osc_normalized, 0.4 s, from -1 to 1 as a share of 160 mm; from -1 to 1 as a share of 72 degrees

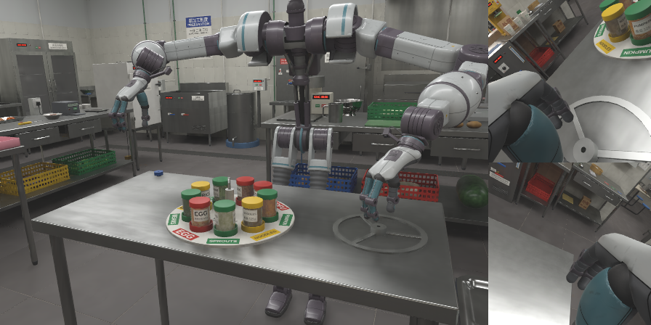R 578 -462 246, 1 0 -100, 97 -26 1, 75, tips 21 10 153, 30 106 155, 6 105 154. L 685 396 66, 4 -2 -100, -85 52 -5, 67, tips 21 -15 153, 30 -101 154, 6 -102 154. Base. Camera 1666 423 445, -89 -37 -25, -38 92 -3

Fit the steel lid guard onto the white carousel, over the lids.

[0.000, 0.000, 0.000, 0.000, 0.000, 0.000, -0.26, 0.000, 0.000, 0.000, 0.000, 0.000, 0.000, 0.000, 0.000, 0.000, -0.016, -0.024, -0.138, 0.000, 0.000, 0.000, 0.13, 0.000, -0.041, 0.000, 0.000, 0.044, 0.000, 0.000, 0.041, 0.000, 0.000, 0.000, 0.000]
